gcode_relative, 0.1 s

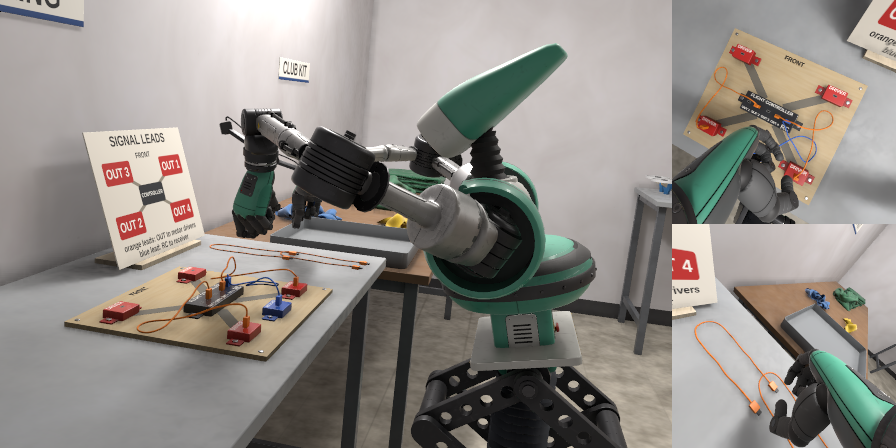R 556 -298 78, 10 5 -99, 34 -94 -1, 12, tips 17 28 107, 18 66 108, 6 43 75, -10 40 66, -21 40 59. L 502 64 151, -23 -68 -69, -38 -60 71, 12, tips 17 -28 107, 17 -66 108, 6 -43 74, -10 -40 66, -21 -39 60. Base. Camera 46 1324 419, 24 -95 -19, -96 -26 8

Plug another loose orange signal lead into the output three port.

T1 G91 G1 X1.4 Y-9.8 Z-3.5 A-0.3 B1.0 C-3.9 S12.1
T2 G91 G1 X0.0 Y0.0 Z0.0 A0.0 B0.0 C0.0 S11.5
